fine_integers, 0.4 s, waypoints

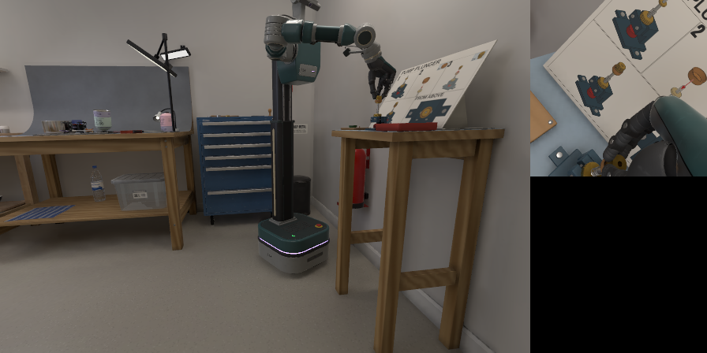R 586 -100 991, -1 -1 -100, 19 98 -1, 6, tips 16 34 124, 22 49 124, 6 60 126, -10 43 56, -22 42 51. Base. Camera 1119 -1041 884, -79 58 -20, 59 80 -2
58582,-10006,99109,-2923,-31201,158,618,1581,3374,12354,2250,4943,12401,640,6042,12552,-999,4250,5603,-2184,4187,5079,0,0,0

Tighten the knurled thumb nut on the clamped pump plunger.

58980,-9716,99152,-9600,-29944,-181,0,1030,4781,11857,2359,5066,12409,593,5008,12020,-957,4135,5701,-2145,4189,5066,-17,-22,-9
